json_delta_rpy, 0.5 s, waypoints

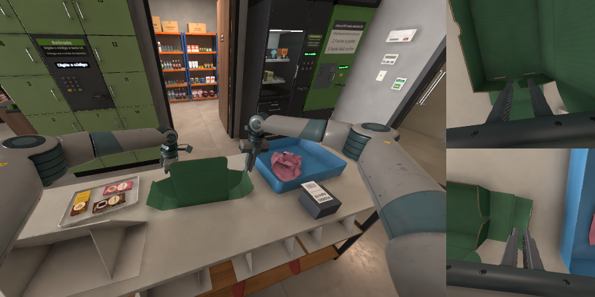R 680 -240 115, -1 10 -99, 1 -99 -10, 10. L 667 119 80, -10 1 -99, -99 -4 10, 33. Base. Camera 140 -16 627, 82 -14 -56, -17 -99 0

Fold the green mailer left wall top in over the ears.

{"right": {"position": {"x": 1.2, "y": -49.0, "z": -58.3}, "rotation": {"roll": 3.3, "pitch": 0.3, "yaw": 0.1}, "grip": 0.00}, "left": {"position": {"x": -2.0, "y": -1.0, "z": -16.4}, "rotation": {"roll": -0.4, "pitch": -0.2, "yaw": -0.2}, "grip": 0.27}, "base": {"forward": 0.2, "left": 0.3, "turn_left": 0.0}}
